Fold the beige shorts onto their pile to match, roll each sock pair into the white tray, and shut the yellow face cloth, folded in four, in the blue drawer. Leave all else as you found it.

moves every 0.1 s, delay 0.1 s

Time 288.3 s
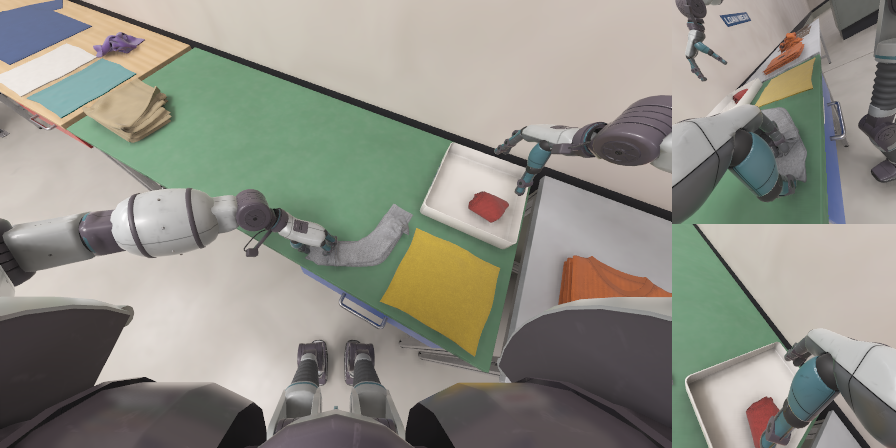C563 R622621356500600500500500600119t521486652i530628654m506630655e674528234 L485671317512599499401512503033t522468652i530416653m506412653e354587280 E500563

L503501500i500511498m500508499
L503500500t501490497i500509498m500508499
L503500499t501490497i500509498m500508499
L503501500t501490497i500509498m500507499
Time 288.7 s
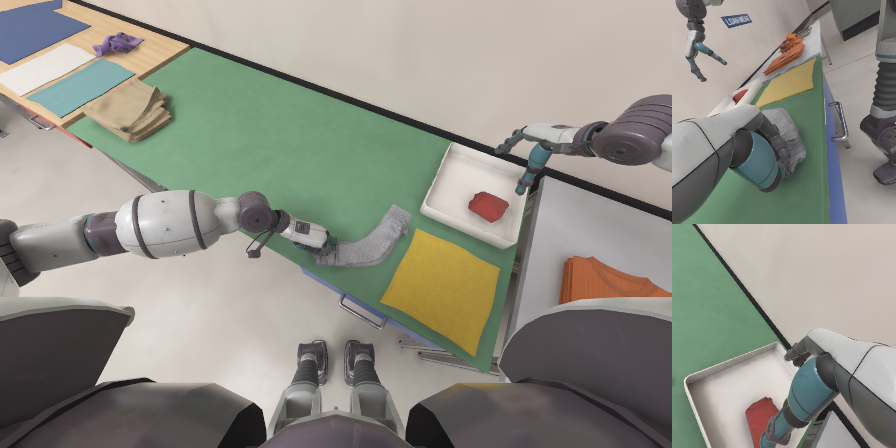C563 R622621356500600500500500600119t521486652i530628654m506630655e673528234 L487672316514599499401514503000t523445646i529431650m506423651e354588280 E500563

L503501500t501488496i500511497m500506499
L503501500t502487495i499513495m500506499
L503500499t502486495i499514495m500505500
L503501500i499515495m501504500
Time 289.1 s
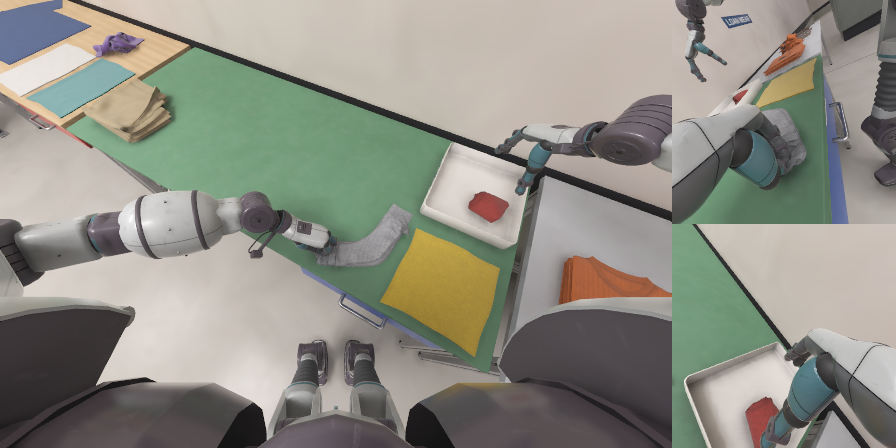C563 R622621356500600500500500600119t521486652i530628654m506630655e673528234 L488672316514599500401514503000t522442647i530430652m506431650e355589281 E500563

L503501500t503485494i500516494m501504499
L503502500t503484493i500518493m500504499
L503502500
Lm500503499
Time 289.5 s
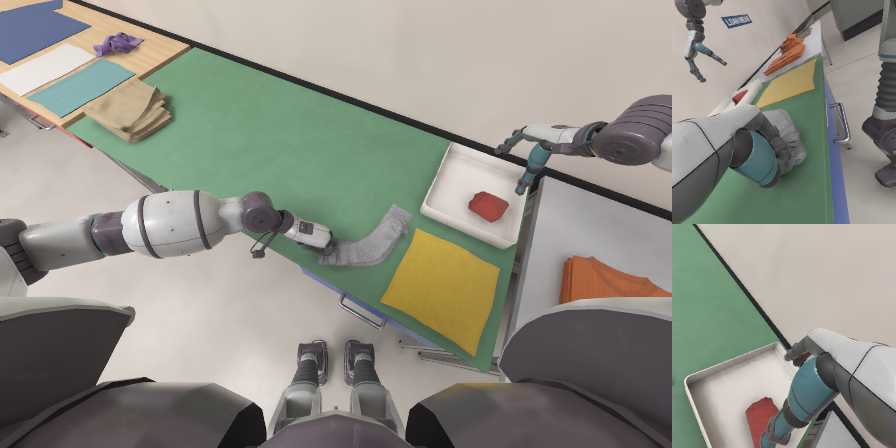C563 R622621356500600500500500600119t521486652i530628654m506630655e673528234 L489672316514599500401514503000t522442648i529431653m506435650e356589282 E500563

Lt504483492i500518493m500503499
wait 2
Lt503482492i499518492m500503499
L500502499
Li500519492
hold
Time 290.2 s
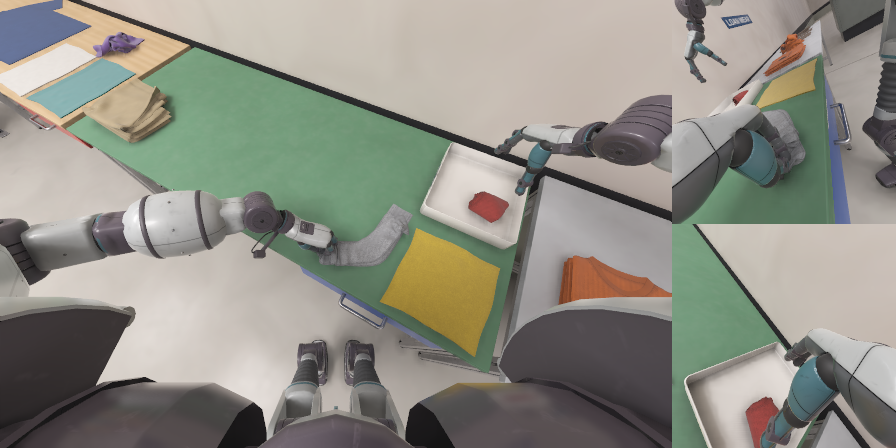C563 R622621356500600500500500600119t521486652i530628654m506630655e673528234 L490672316514599499401514503000t521442648i528431653m506437650e356590282 E500563

Lt504481491
Lt504481492
Lm501503499
L501500500500500502500i499520492
L502497500500500504500
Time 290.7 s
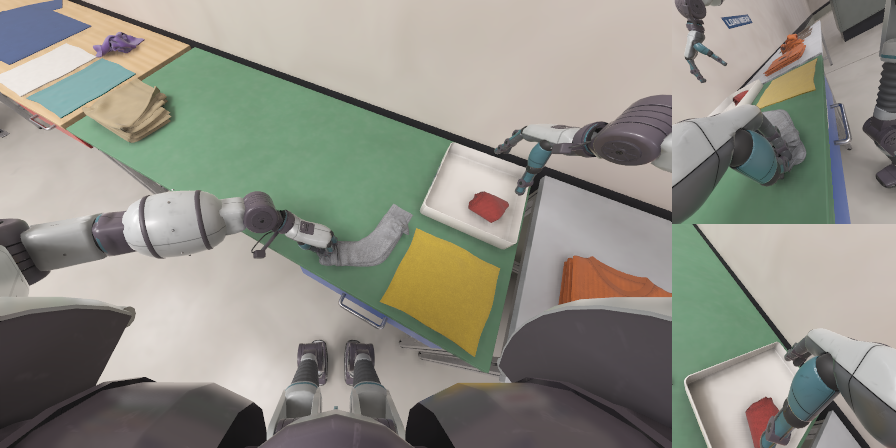C563 R622621356500600500500500600119t521486652i530628654m506630655e673528234 L490672316514599500401514503000t522442649i530431654m506438650e356590282 E500563

L503494500500500506500t503481491m500503499
L503491500500500508500t503480490i498521491m500504499
L504490500500501509500
L505490500501500509500
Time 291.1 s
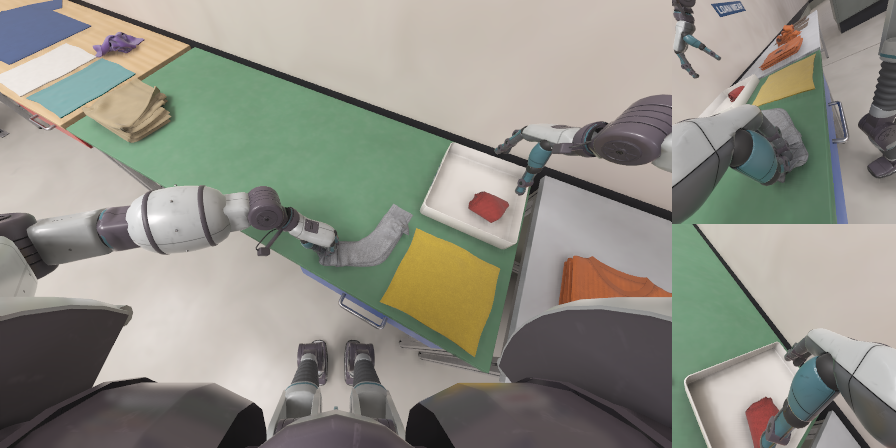C563 R622621356500600500500500600119t521486652i530628654m506630655e673528234 L490669316505600500400505503000t522442649i532432654m506439651e358590285 E500563

L506491500501500510500t503479490i497521491
L507491500501500511500
L508492500500500511500m500503498e519500524
L509493500500500512500m500504498
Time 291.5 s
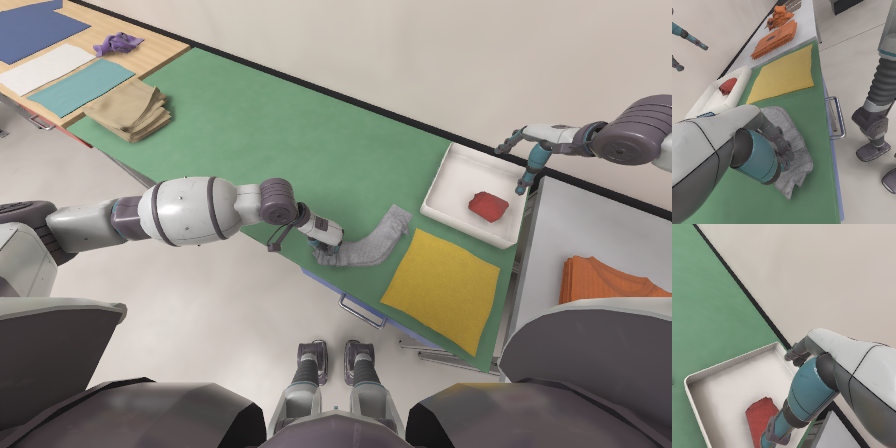C563 R622621356500600500500500600119t521486652i530628654m506630655e673528234 L492666316490600501401490503000t523441649i535434654m506439651e363591291 E500563

L510493500500500513500
L511494499500500514500
L512494500501500514500
L513494500501500514500
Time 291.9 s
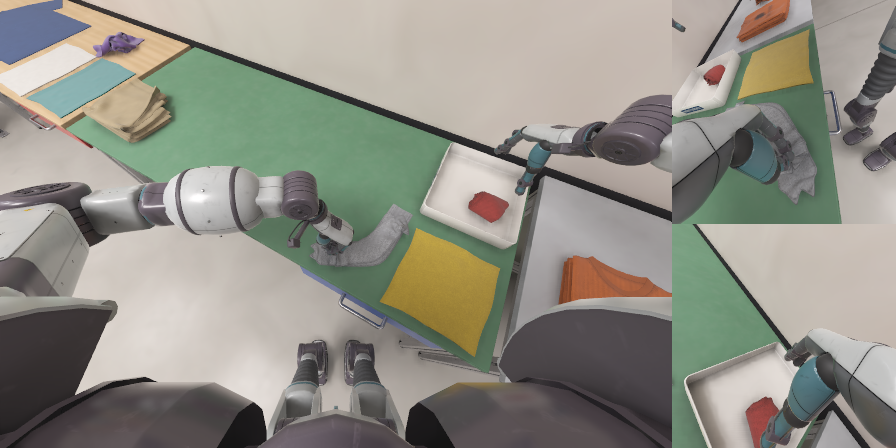C563 R622621356500600500500500600119t521486652i530628654m506630655e673528234 L496663316472596501404472503000t522440649i535434654m506439651e373592302 E500563

L514496499500500514500t503481491
L515497499500500514500t501488494i495514494m500501499
L514499499500501514500t500494497i495509497m500499501
L514501500500501513500t499501500i496505499m500497502
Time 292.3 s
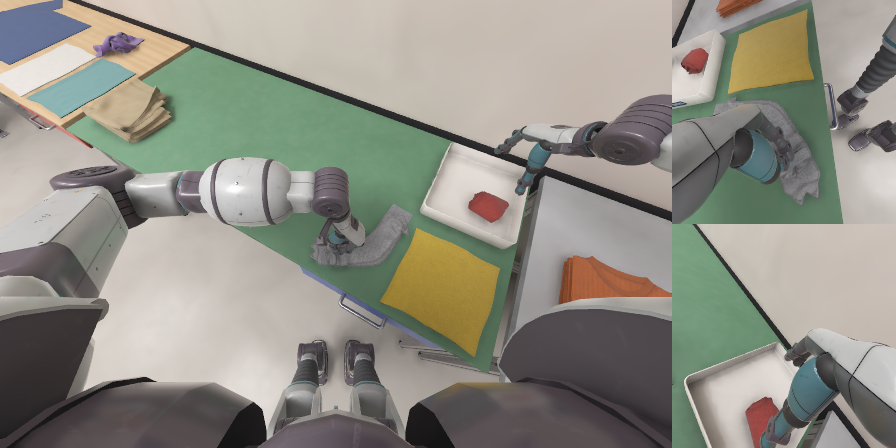C563 R622621356500600500500500600119t521486652i530628654m506630655e673528234 L501661316454589501411454503000t522440649i534433654m506439651e388593314 E500563

L514503500501500512500t499508502i498501500m500495503
L514504499501500512500t499509502i499500500m499495503
L513505499500500511500
L513505500500500511500
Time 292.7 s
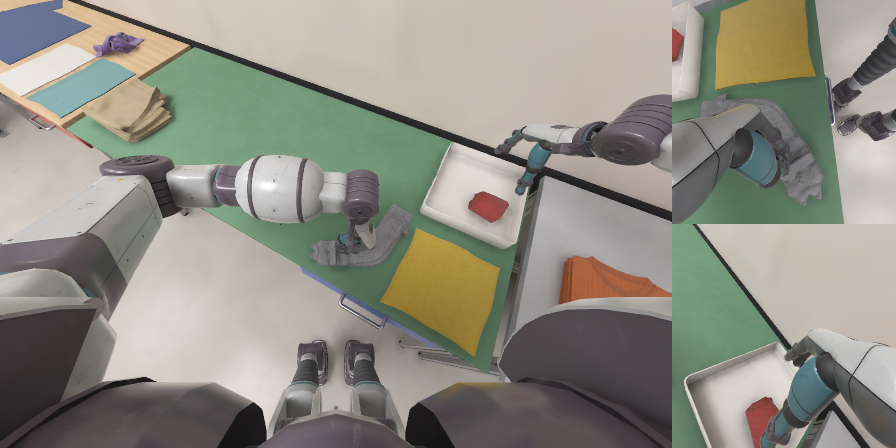C563 R622621356500600500500500600119t521486652i530628654m506630655e673528234 L505662316439579502421439503000t520448651i531433655m505434654e404595322 E500563

L512507500501500510500t501494498i500505498m500502499
L512508499501500509500t503480493i499514494m501506496
L511508499500500509500t504471487i499519490m501510494
L511508499500500508500t503479491i499515493m501506497
